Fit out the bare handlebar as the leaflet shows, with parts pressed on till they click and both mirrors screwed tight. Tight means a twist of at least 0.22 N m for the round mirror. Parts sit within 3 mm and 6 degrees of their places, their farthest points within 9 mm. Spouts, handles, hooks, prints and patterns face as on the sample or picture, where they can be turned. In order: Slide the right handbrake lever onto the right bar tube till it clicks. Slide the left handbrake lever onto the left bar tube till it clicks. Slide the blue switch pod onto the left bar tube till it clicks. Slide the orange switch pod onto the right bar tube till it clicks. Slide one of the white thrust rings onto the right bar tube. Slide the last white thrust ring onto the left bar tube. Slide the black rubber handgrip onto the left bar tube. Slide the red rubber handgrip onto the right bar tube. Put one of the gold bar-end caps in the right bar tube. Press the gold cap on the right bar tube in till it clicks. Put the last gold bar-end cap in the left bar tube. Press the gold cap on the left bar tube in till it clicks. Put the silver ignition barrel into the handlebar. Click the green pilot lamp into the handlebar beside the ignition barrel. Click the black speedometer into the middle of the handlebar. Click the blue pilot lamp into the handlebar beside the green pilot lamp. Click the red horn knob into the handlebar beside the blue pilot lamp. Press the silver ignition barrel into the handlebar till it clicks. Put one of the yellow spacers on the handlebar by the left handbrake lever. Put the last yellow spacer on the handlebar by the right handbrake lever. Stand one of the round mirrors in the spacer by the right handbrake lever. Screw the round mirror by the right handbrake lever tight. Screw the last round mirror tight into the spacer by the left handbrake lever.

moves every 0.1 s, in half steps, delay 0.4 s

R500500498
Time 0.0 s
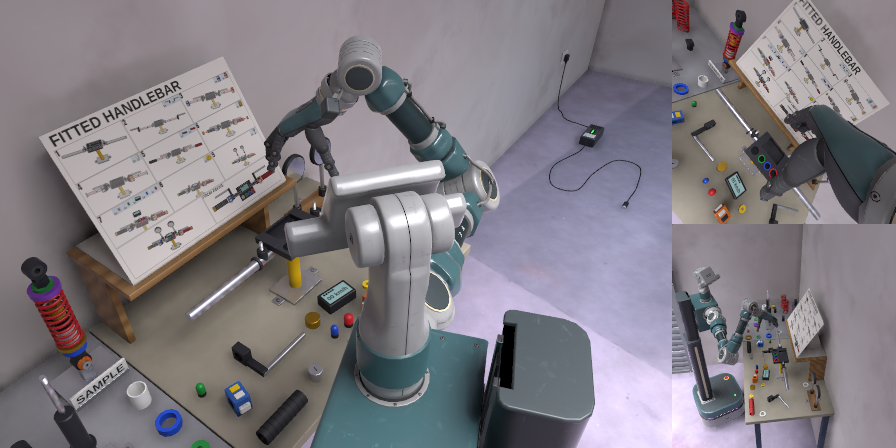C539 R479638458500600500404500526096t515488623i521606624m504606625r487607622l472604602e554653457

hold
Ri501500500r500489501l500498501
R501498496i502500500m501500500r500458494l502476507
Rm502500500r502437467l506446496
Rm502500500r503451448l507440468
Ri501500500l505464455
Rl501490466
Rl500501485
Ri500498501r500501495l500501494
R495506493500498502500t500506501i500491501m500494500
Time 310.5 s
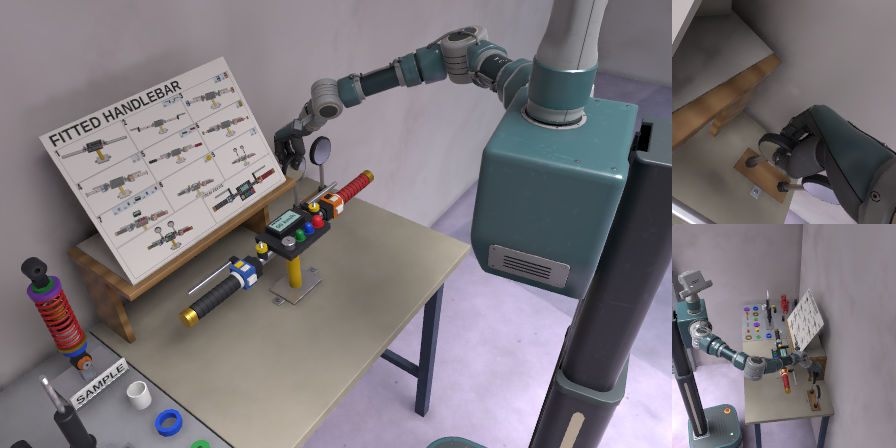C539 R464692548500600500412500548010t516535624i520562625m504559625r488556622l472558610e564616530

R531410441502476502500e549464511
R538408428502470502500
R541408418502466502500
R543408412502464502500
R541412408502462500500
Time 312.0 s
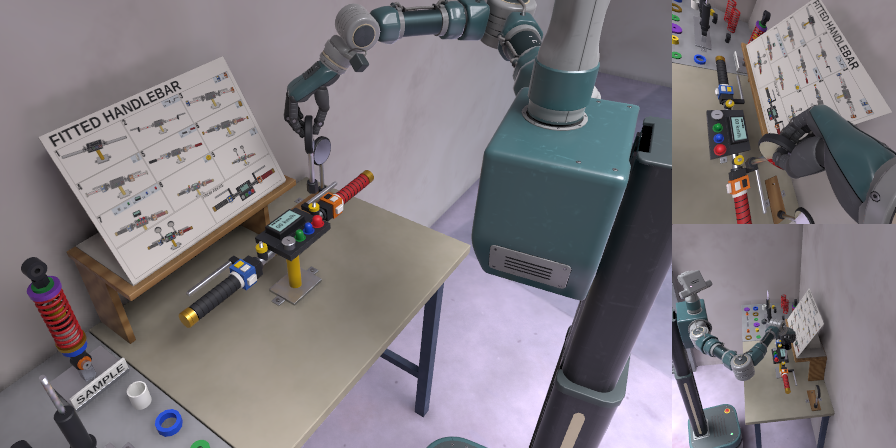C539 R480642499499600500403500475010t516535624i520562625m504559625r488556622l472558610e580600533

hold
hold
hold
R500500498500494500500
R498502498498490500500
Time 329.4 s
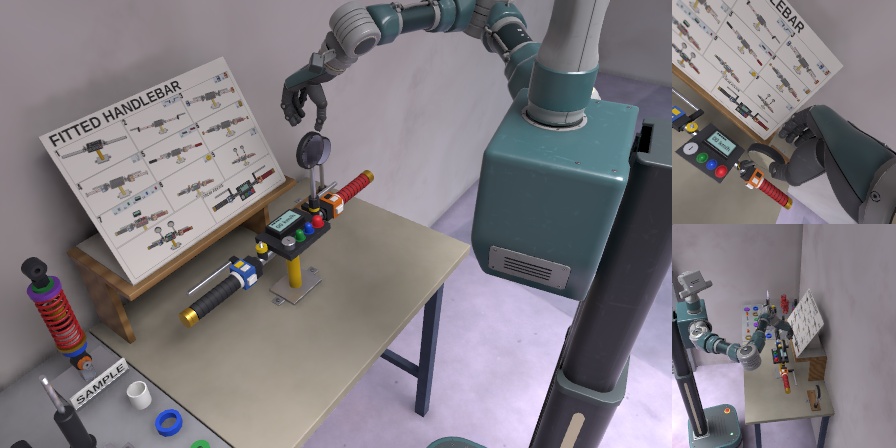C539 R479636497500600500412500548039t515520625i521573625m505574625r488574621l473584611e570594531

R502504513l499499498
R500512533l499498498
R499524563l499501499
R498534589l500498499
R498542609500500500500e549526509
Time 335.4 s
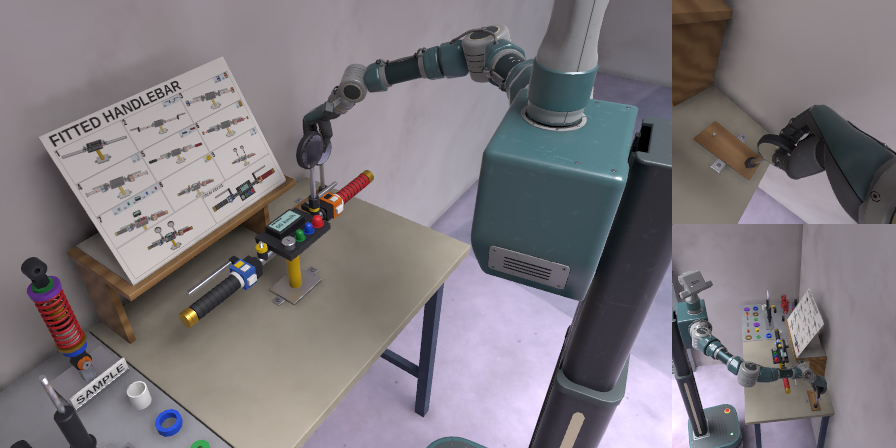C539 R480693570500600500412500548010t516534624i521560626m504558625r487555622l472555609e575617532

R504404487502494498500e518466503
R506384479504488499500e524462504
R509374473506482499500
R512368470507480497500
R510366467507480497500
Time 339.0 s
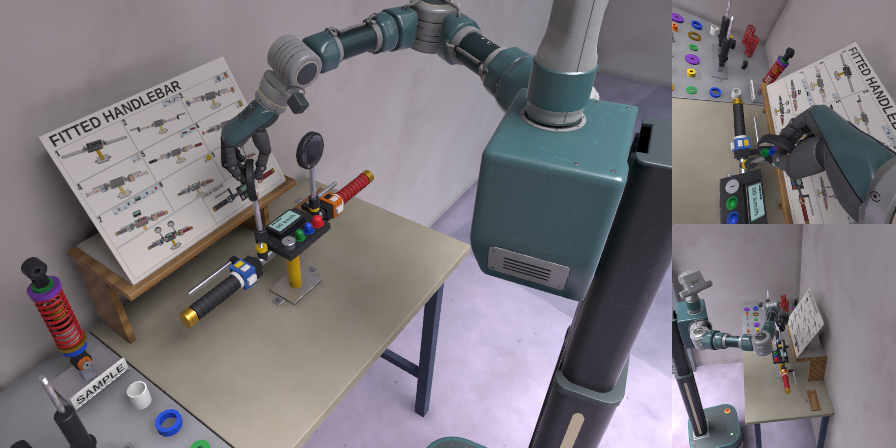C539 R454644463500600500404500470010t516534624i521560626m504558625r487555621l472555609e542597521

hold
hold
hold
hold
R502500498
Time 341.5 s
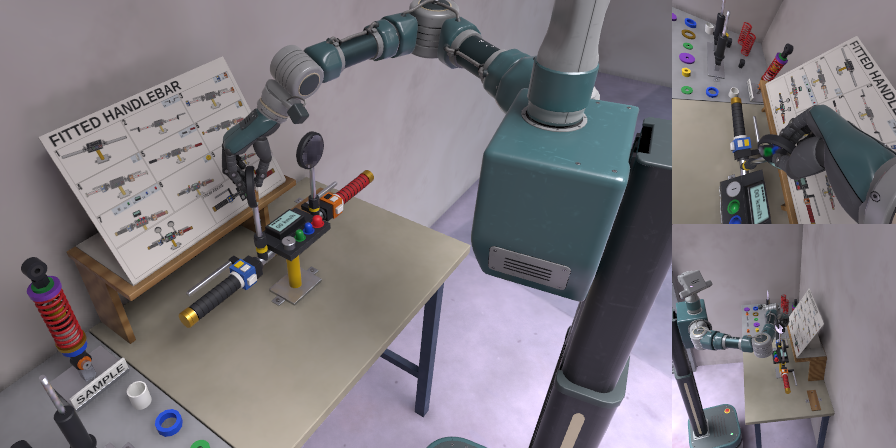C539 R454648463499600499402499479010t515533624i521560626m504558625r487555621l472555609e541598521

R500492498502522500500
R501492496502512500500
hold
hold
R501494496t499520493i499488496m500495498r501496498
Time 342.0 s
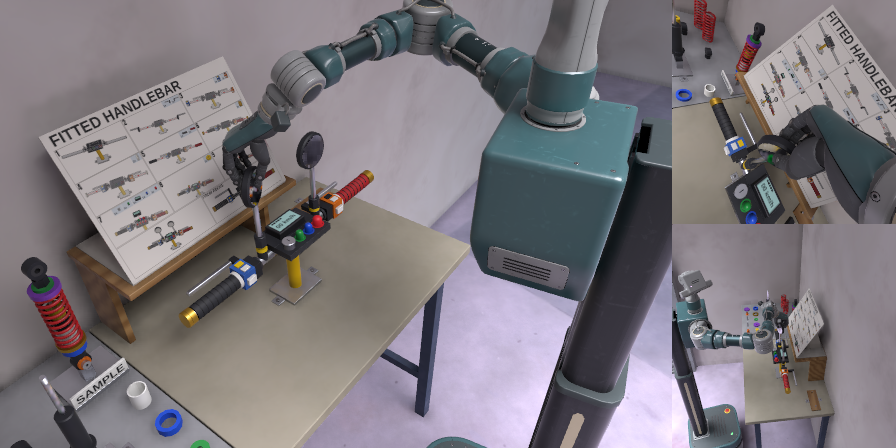C539 R453648463500600499400500508010t515533624i521560626m504558625r487555621l472555609e538596519

R501496496t499507498i500496499m500498499r500499499
R501498496500502500500t500499500i500501500m500501500r500501500
R499498496t500499500i500501500m500501500r500501500l500502500
R497500485t500499500i500502500m500502500r500502500l500503500
R494502475t500499500i500502500m500503500r500503500l500503500
R492504466500498500500t500496500i500505500m500507500r500507500l500507500
R489502470t500490499i500510499m500511499r500514500l500513500e481494484
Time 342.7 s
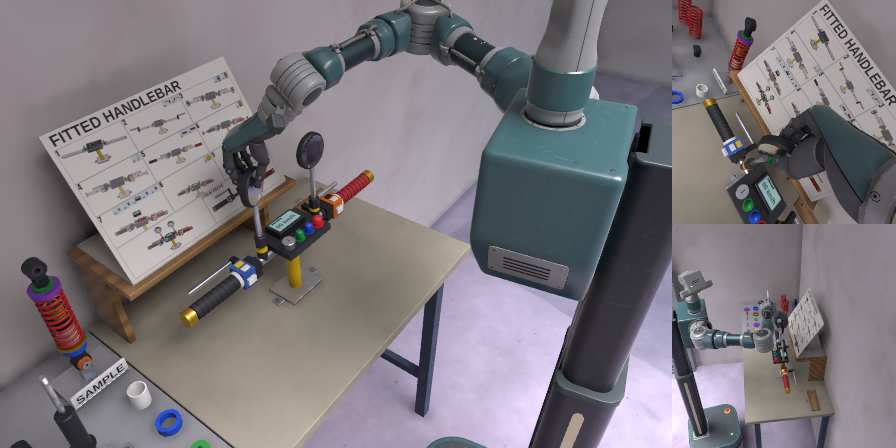C539 R453648463499600499401499512014t515531625i521561626m503559626r487556621l472555609e537596518

R475500481500496500500t500486500i500514500m500515500r500518500l500518501
R458500494500496500500t500484500i500516500m500516500r500513501l499518501
R446500517500494500500t500484500i500517500m501517500r500518500l500520499
R446500541502494500500t500484500i500516500m501516500r500517500l501517497
R470500564502494500500t499488499r500514500
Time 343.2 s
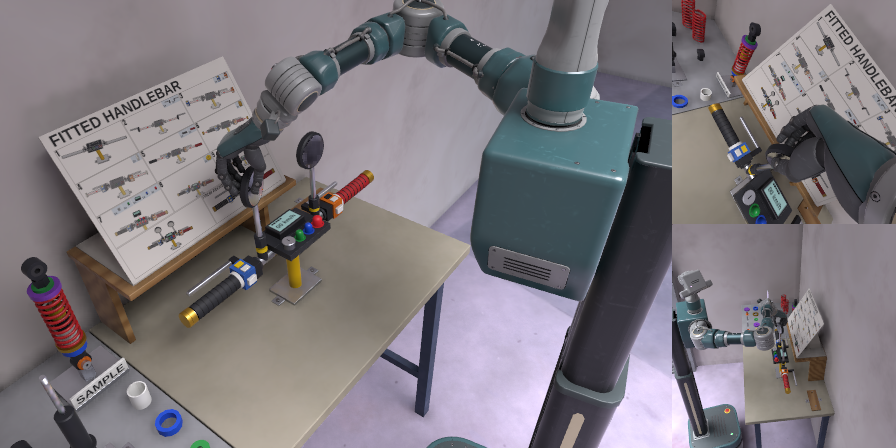C539 R451648457499600499401500511030t515523624i521569625m503569625r487568621l472567609e532595514

R505500572500496500500t496492499
R546500559500496500500t491493499r500502500l500502500e557502543
R574502538500494500500t487488498e560498541
R568504517500490500500t484479497
R540498495500490502500t493482496
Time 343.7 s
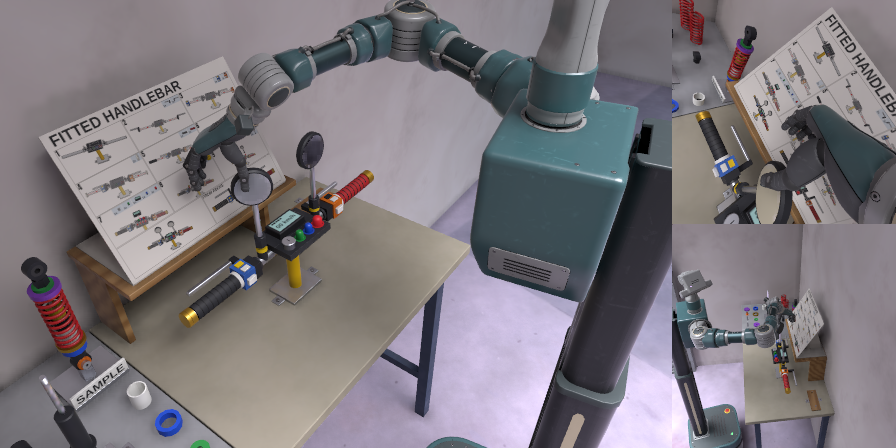C539 R439648464500600500400500506074t525503625i521593626m504592625r487593622l472594607e532597515

R507500485500492500500t500500499
R496504479500494498500t504506501
R500504480500494498500t504507502
R508500481500494500500t502504501
R508498467500494500500t503505501
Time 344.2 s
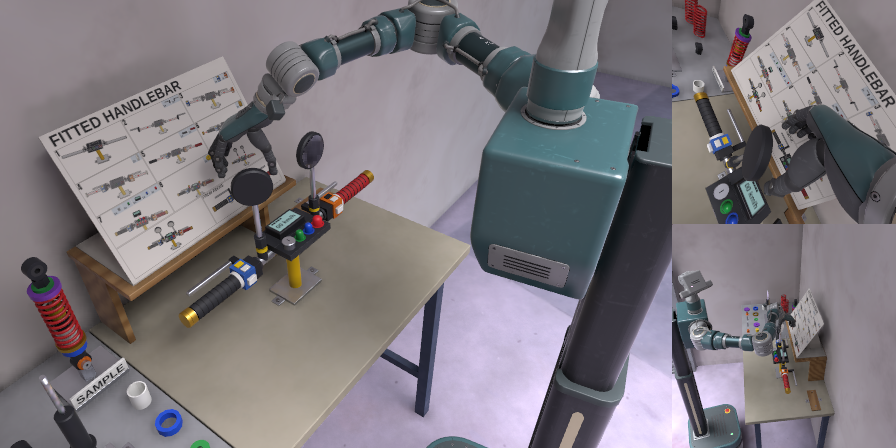C539 R451647472499600500400499502086t510492623i521593626m504593625r487594622l473593608e541597521

R501500449
R475500436500498500500t504505501
R448500438t504505501
R428498469e447500458
R427498509t502505501e467502472
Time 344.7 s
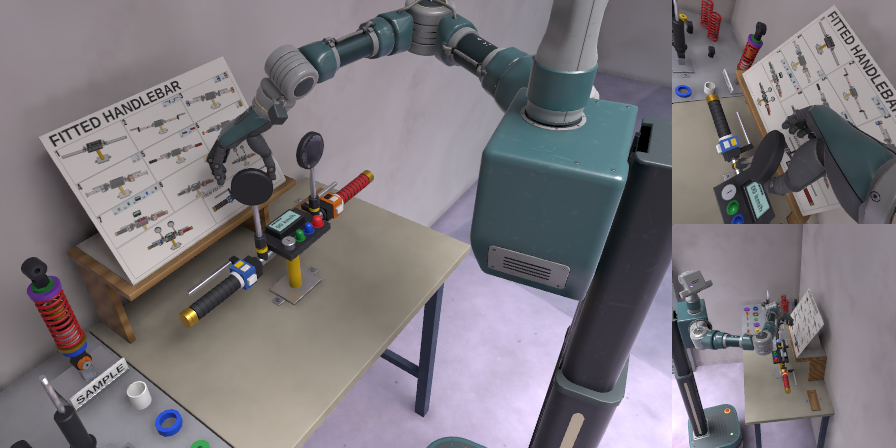C539 R451648466501600500400501496080t513498624i521593626m504593625r487594622l473593608e538597519

R450498550502500502500e496506497
R485500570e523508520
R528498568t498502500
R561498544t496500499
R575498500
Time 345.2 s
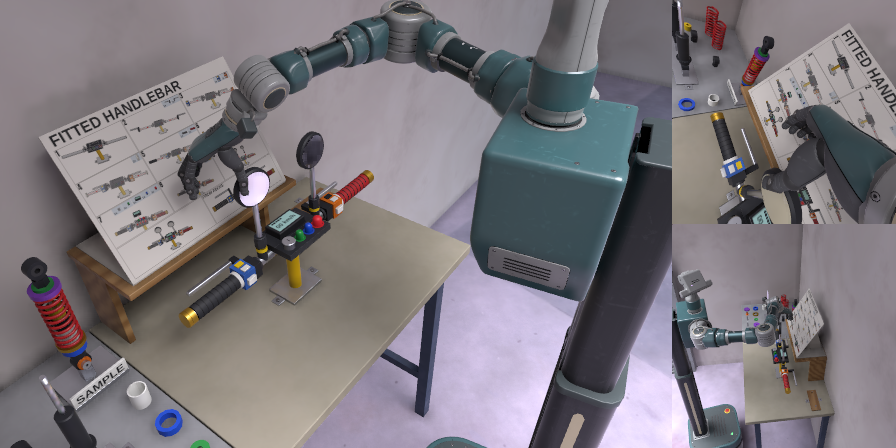C539 R436648459501600499400501496077t518501625i521593626m504593625r487594622l473593608e527597511

R566498459t497496499
R529500428t499495499
R490500421e459492470
R452500440t502496500e445494457
R430500473e449500458
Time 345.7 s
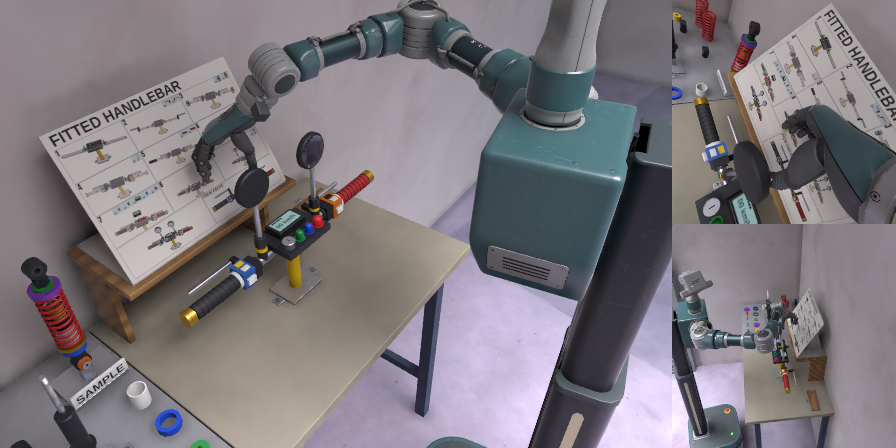C539 R447648469500600500400500496073t514505625i521593626m504593625r487594622l472593608e538597519

R433500520t504500501
R455500557t502503501
R499498573t501504501
R537498566t498504500
R567500533t497502500
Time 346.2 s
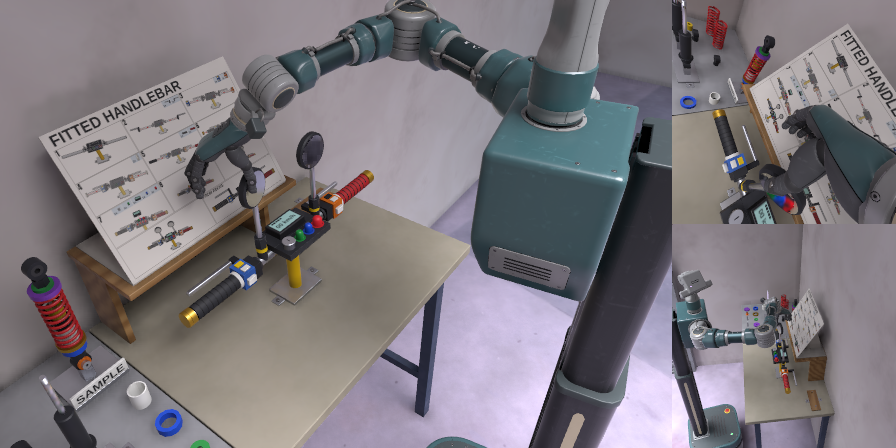C539 R439648457501600500400501495081t514496624i521593626m504593625r487594622l472593608e527597511

R577500492e549492533
R556500447t499498500
R522498423t500497499
R478500423
R445500445
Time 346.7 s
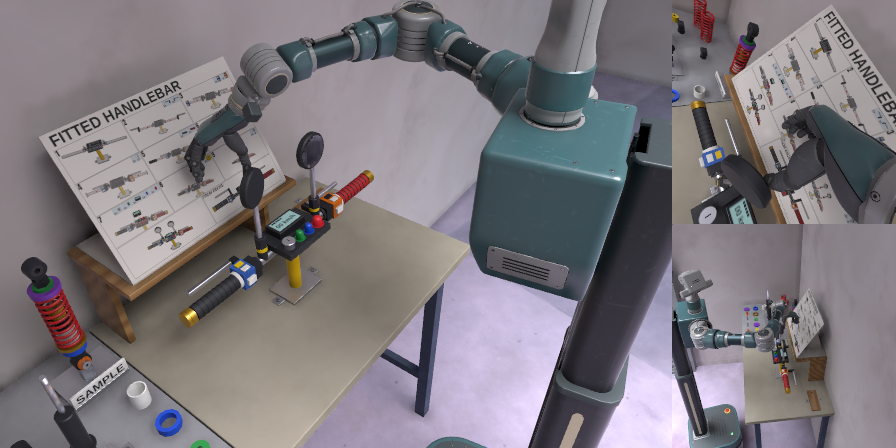C539 R444648471500600500400500496075t515503625i521593626m504593625r487594622l472593608e538598519

R431500489t503500500
R435500531
R468498563t501502501e510506510
R505498574e533500528
R546498557
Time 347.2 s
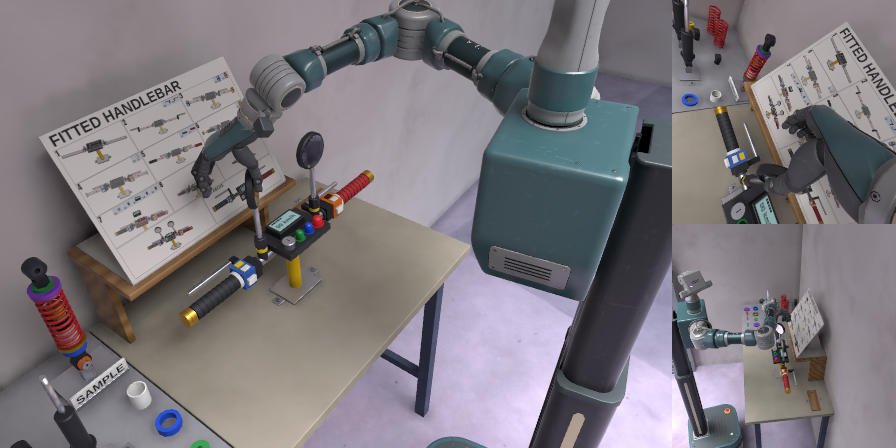C539 R442648456500600500400500496079t514499624i521593626m504593625r487594622l472593608e528597511

R573500526t496500500
R573500479t497498499
R554500441
R518500426t500497499
R490500433
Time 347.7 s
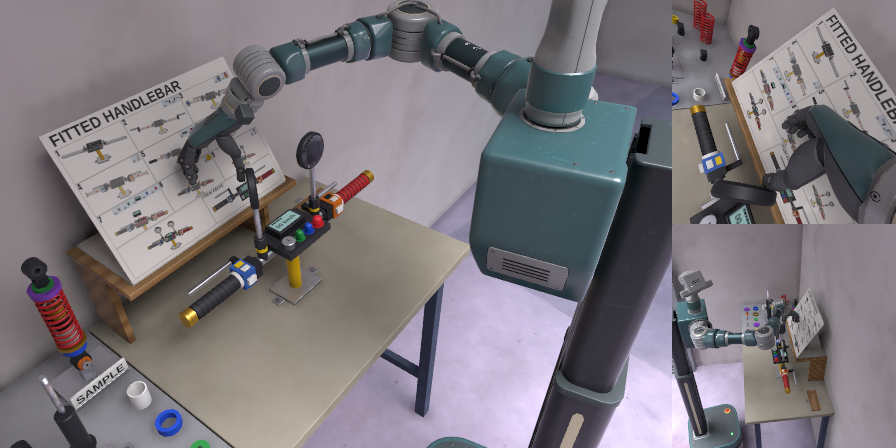C539 R441648470500600500400500496075t516503625i521593626m504593625r487594622l472593608e537598518

R479498458t502498500
R484498479
R491498492t503501501
Rt503503501
Rt504504501
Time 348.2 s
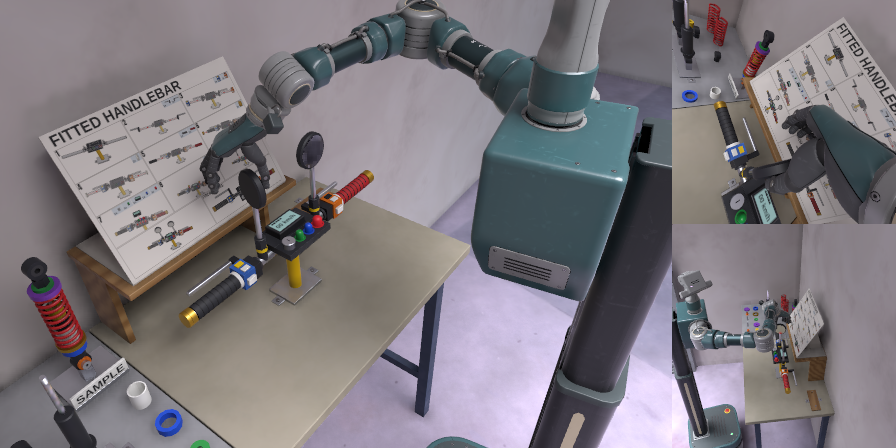C539 R447648457500600500400500496079t513499624i521593626m504593625r487594622l472593608e532597515

Rt503504501
R501500496t503504501
Rt502505501
Rt502505500
hold
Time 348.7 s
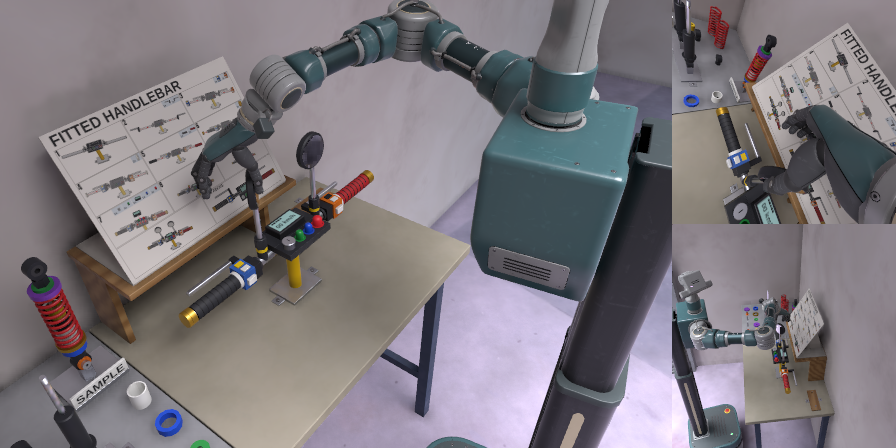C539 R446648457500600500400500496080t515498624i521593626m504593625r487594622l472593608e531597514

hold
Ri500501500l500499501
R506500501500496500500t500501501i500497500m500495500r500496500l500495502
R509500504500494500500t499501501l500496501e512500510
R513500506500492500500t499501500m500495500r500496500l500494501e514496511
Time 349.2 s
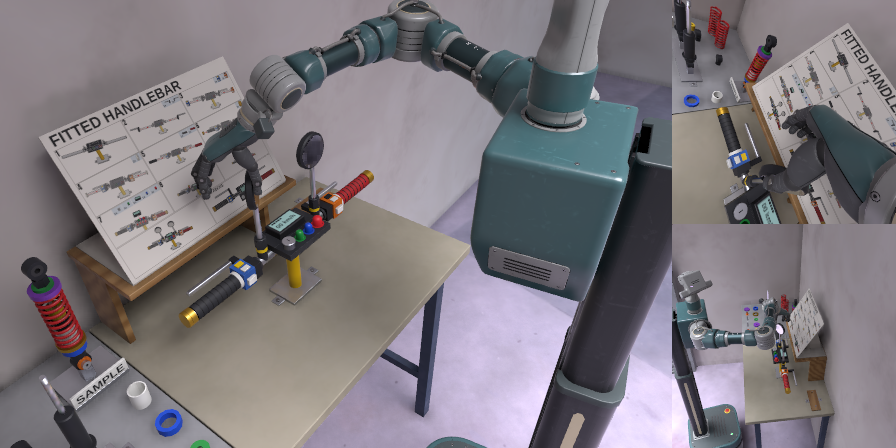C539 R446648457500600500400500496078t516500624i521593626m504593625r487594622l472593608e531597514

R513500506500492500500t499498500i500497500m500495500r500496500l500496500
R513500506500492500500m500495500r500496500l499500499
R511502504500492500500i500497500m500495500r500496500l499503498
R511502504500492500500t500498500i500497500m500495500r500495500l499503498
R511500504500492500500i500497500m500495500r500495500l499503498
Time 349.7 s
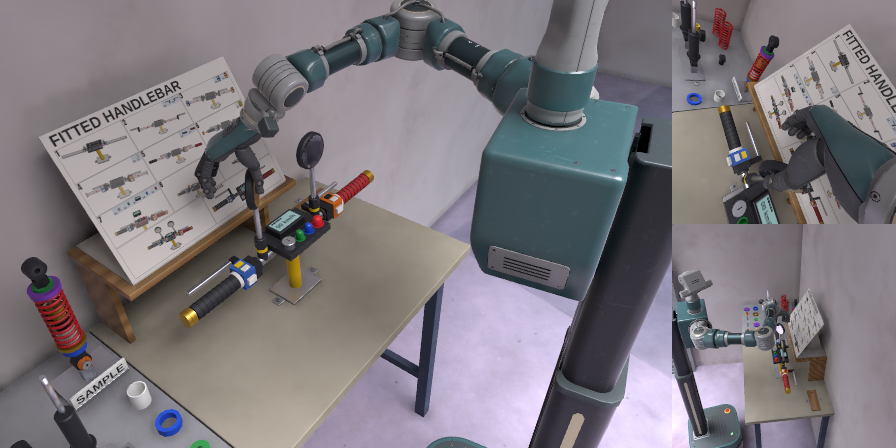C539 R448648458500600500400500491072t515501625i521590626m504587625r487589622l473584611e534597516

R509500504500492500500t500498500i500497500m500495500r500495500l499508498
R509500504500494500500i500497500m500495500r500495500
R509500504500494500500t500498500i500497500m500495500r500495500
R509500504500494500500i500496500m499495500r500495500
R508500501500494500500i500496500m499495500r500495500
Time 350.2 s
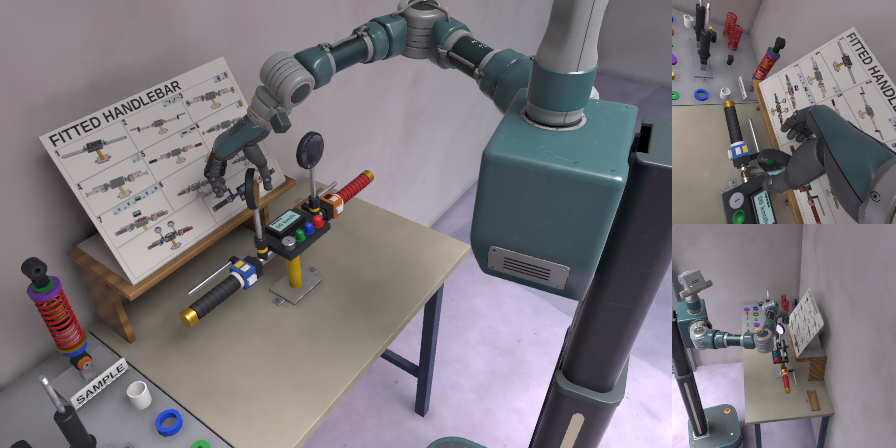C539 R450649460500600500401500484070t515497625i521585626m504579626r487582622l473582611e537598518

R508500501500494500500t500499500i500496500m500495500r500494500
R508500501i500495500m500495500r500494500
R508502501500496500500t500499500i500495500m500494500r500494500
R506502501500496500500t500499500i500494500m500494500r500494500
R504500501500496500500i500494500m500494500r500494500
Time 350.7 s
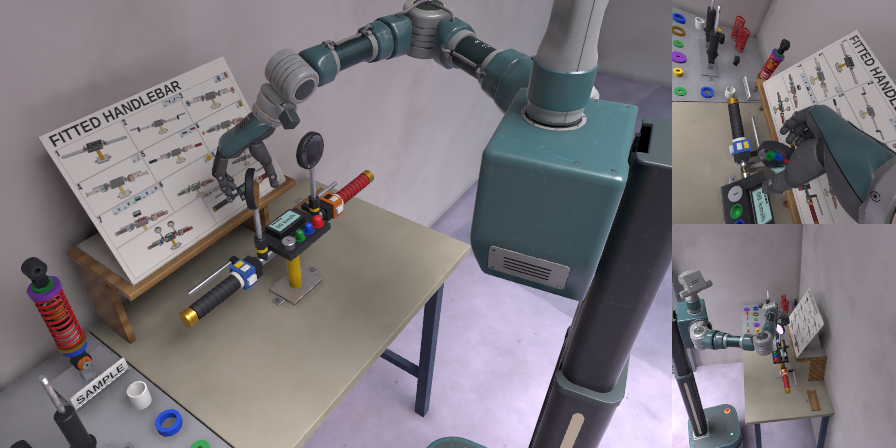C539 R452649461500600500402500479065t515495625i521580626m504571626r487574622l472590609e540599520

R504500501t500499500i500494500m500494500r500494500
R504500499500498500500t500499500i500493500m500494500r500494500
R504500499t500499500i500493500m500494500r500494500
Ri500493500m500497500r500494500
R502500498500508500500i500493500m500499499r500494499
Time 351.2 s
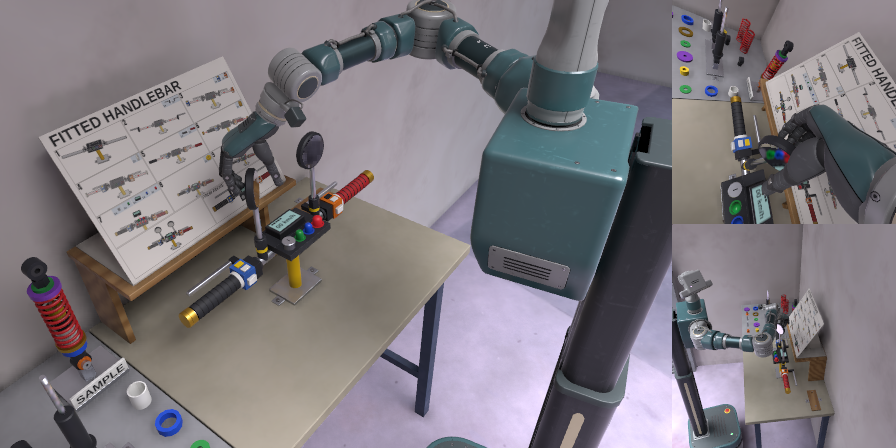C539 R454649463500600499403500475058t515493625i521571626m504562626r487564622l472590609e541599521

R502500498500516500500i500493500r500494499
R500500498502528498500t500504501i500496498m500496498r500497500
R500500500502536498500t501521503i500489495m501492497r501497499l501499500
R500500500500540500500t502540502i499482492m501488495r501494497
R502498500500542500500t502549496i499478489m501486493r501492496l501498501e486486489
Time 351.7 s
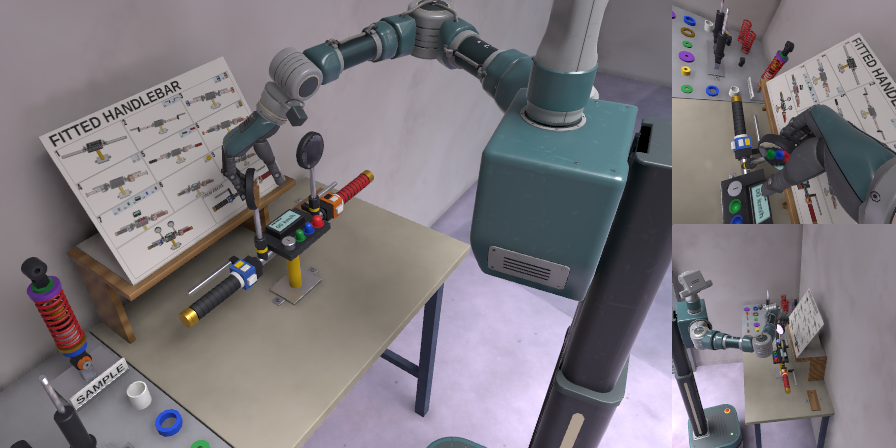C539 R454649463500600499402499478053t515492624i521562626m504558626r487555622l472590609e542599521

R506498501500542500500t502536494r501493497l500497501
R508496499502542500500t503534484i499474490m501480493
R506496499500542500500t504538477i498469487l500499500
R506498499500542498500i498468485m501480491
R508498499500542498500t504539479
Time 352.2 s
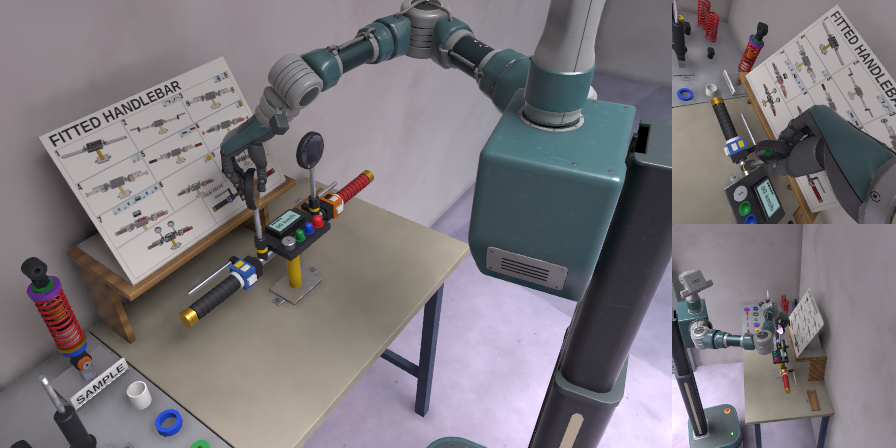C539 R452650463500600499400500509011t516527627i519553623m504553624r488553621l472588609e537597518

R509498498500542498500i496473485l500499500
R509498498500542498500e469490472
R509498498501542496500e469486470
R507498495501544496500
R507498495498542498500t508541480l500499500
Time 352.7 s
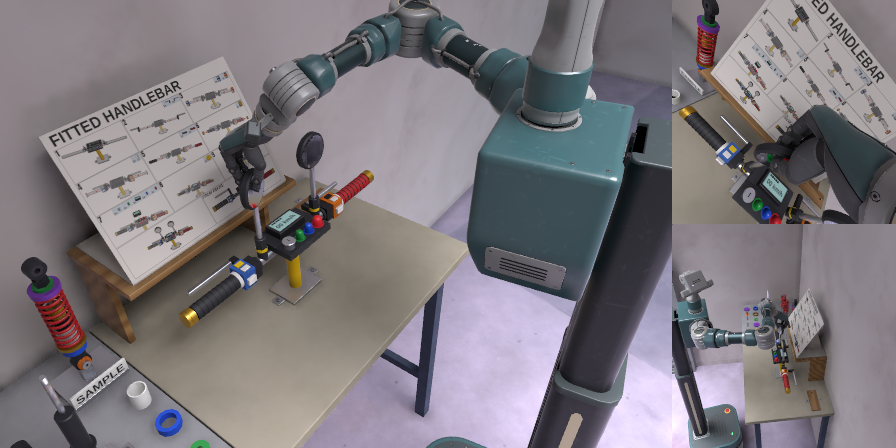C539 R451649464499600499410499543010t515525624i521548625m505550626r488553621l472587610e531595514

R507498495498534498500
R507498493498526498500t510542480i496477487
R508498491500516498500
R508498491
hold
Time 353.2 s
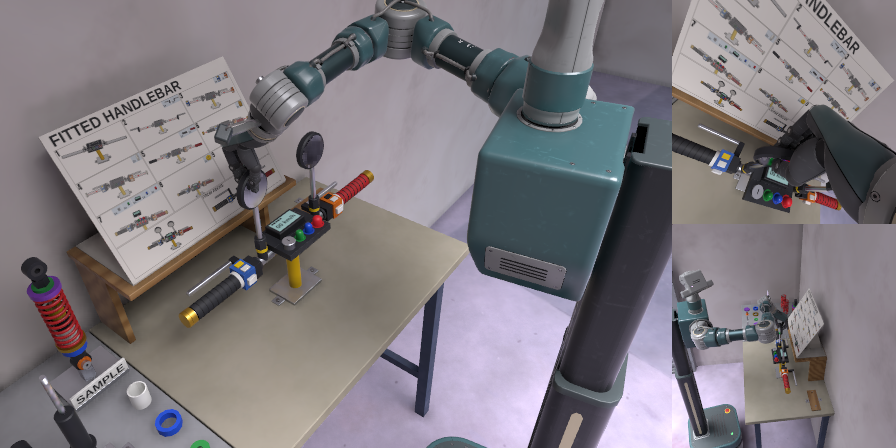C539 R451649465499600500431499572010t512523624i521546624m505550626r488554622l472585610e525594508

Rt512543480
R508498491498498498500t510535487i497483491m501486492r500494497
R510498488498480498500t503512498i499494498m500495498r500498499
R513498486498458498500t500499500i500501500m501500500r500501500
R515498484498444498500t500499500m501501500r500502500l500502500
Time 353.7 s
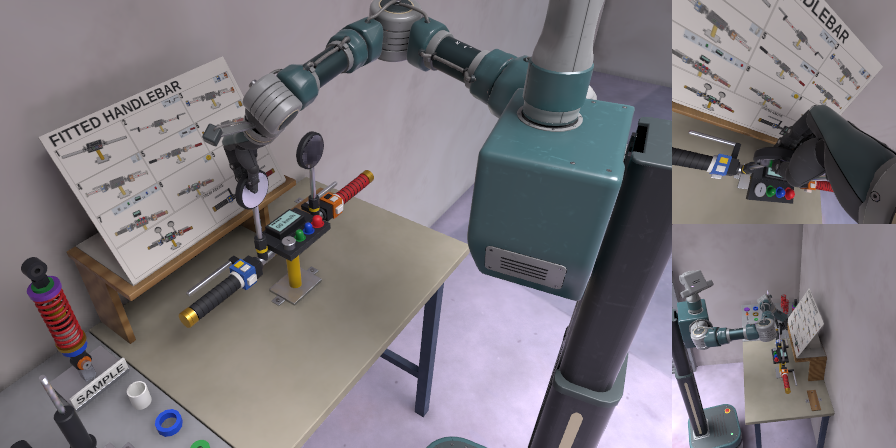C539 R451649465499600501437499577010t512523624i521546624m505550626r488555622l472584610e524593506

R515502484499444496500t499497500i500499500m501501499r500502500l500503500e533504530
R513504486498464498500t499496500i499498500m500501499r500503500l500503500
R511504486500484498500t500495500i499501499m500505499r500507500l500505499
R506504487t501494500i499511497m500511497r500510500l500509497
R504502491t502492500i500519495m500517498r500513500l501509496
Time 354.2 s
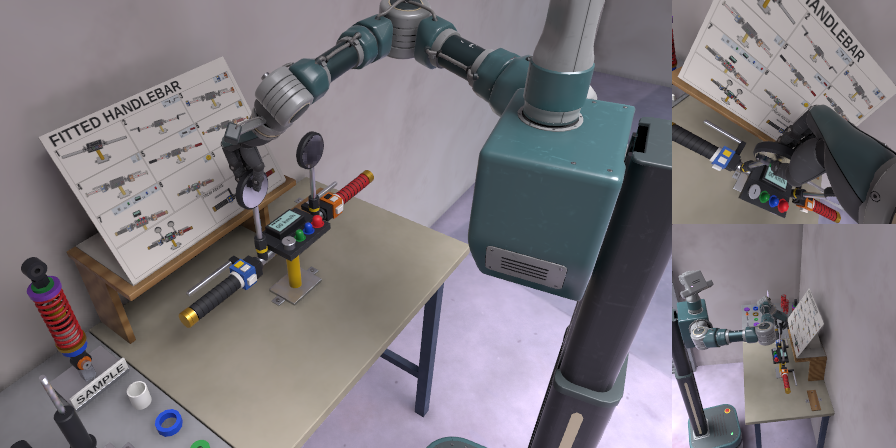C539 R452649464500600500415500552017t513522624i522553627m505554627r488556622l472587610e530594512

R501492494t502496500i499521495m500517498r500511500l500508496
R500476498t502501500i499511499m499508500
R502452498t501504500i499500502m499501500l499504498
R507430493500498500500t500505500i500495503l499502499
R525424484t500505500l500501500
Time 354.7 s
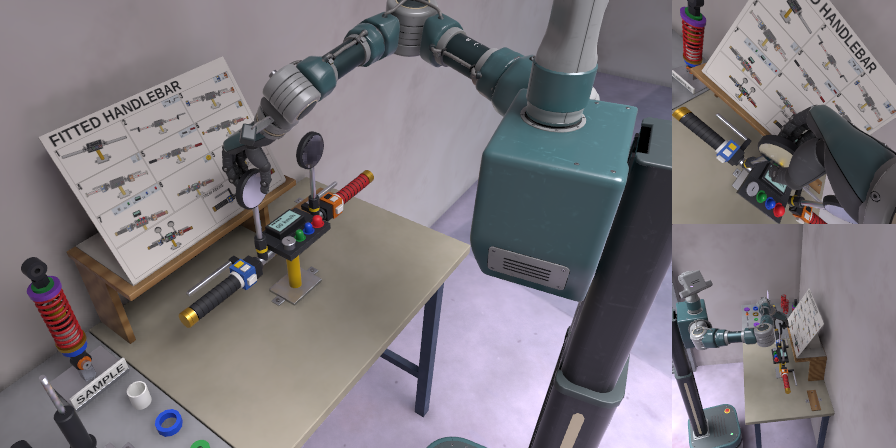C539 R453649462500600500411500546046t514513624i522575623m505573625r488571622l473595607e531594513

R543430475l499500500e516460501
R559438468i500499500l500499500e520460504
R563446467l500498501e520466504
R554462471l500497501e516476503
R536476480l500497502
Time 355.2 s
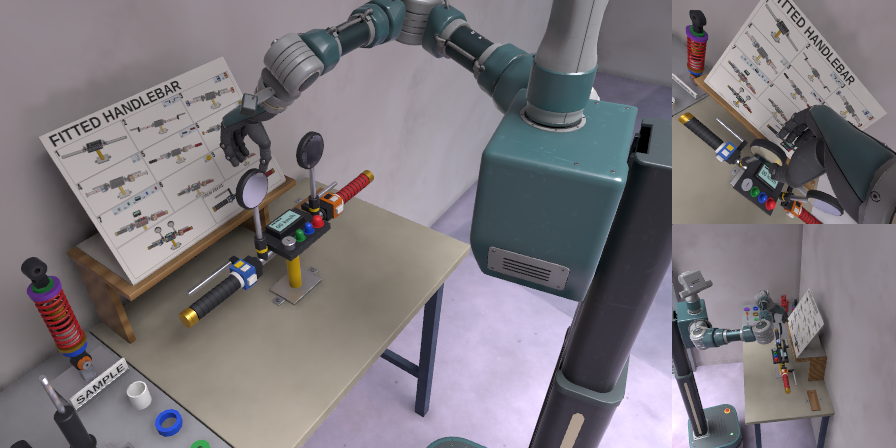C539 R458633460500600500411500545039t515519624i521574625m504574625r488574622l472596607e533586513

R516488489l500496501
R505496493l500496501
Rl500499500
Rl500497500
Rl500495500
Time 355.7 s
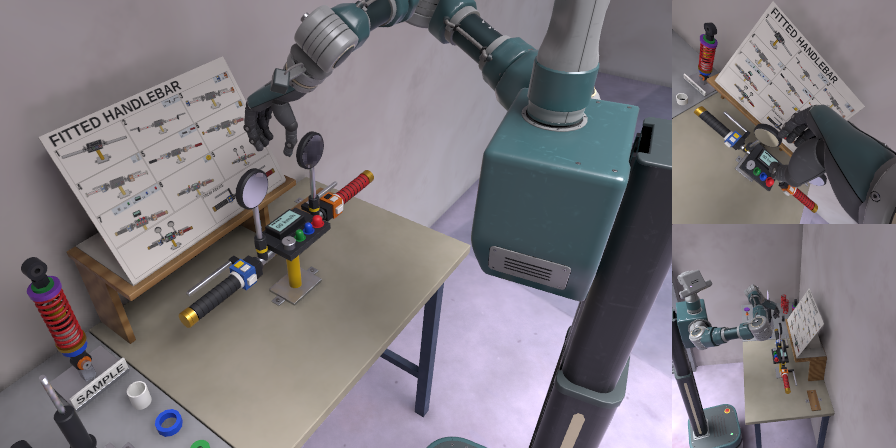C539 R469624455500600500411500545039t515520624i521574625m504574625r488574622l472590609e536580513

Rl500495499
Rl500498499
Rl499501498
Rl499500499
Rl499499499
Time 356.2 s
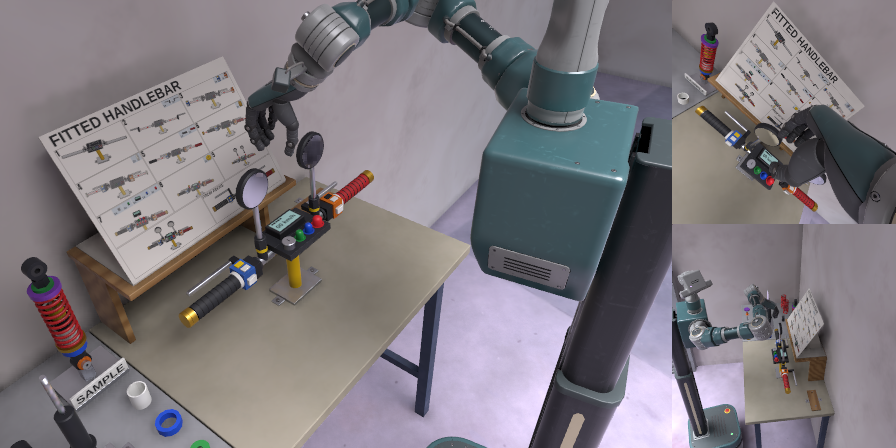C539 R469624455501600500411500545039t515520624i521574625m504574625r488574622l474579612e536580513

Rl500497499
hold
Rl500499500
hold
hold
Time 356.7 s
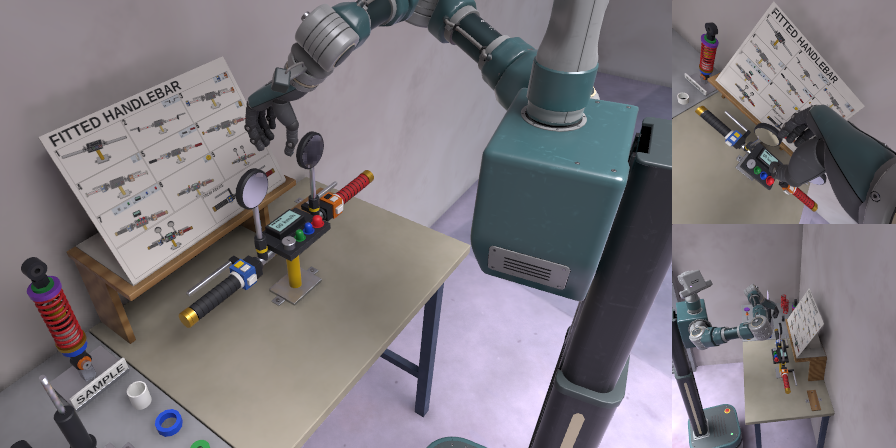C539 R469624455501600500411501545038t515520624i521574625m504574625r488574622l473577609e536580513

hold
hold
hold
hold
hold
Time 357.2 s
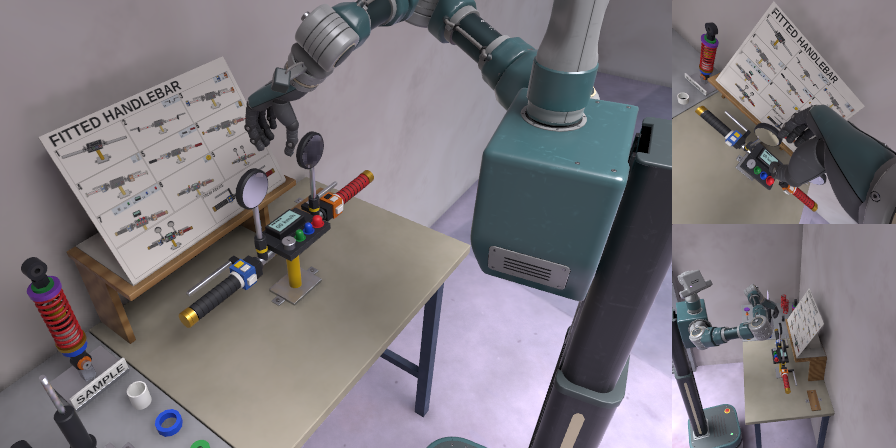C539 R469624455501600500411501545038t515520624i521574625m504574625r488574622l473576609e536580513

done
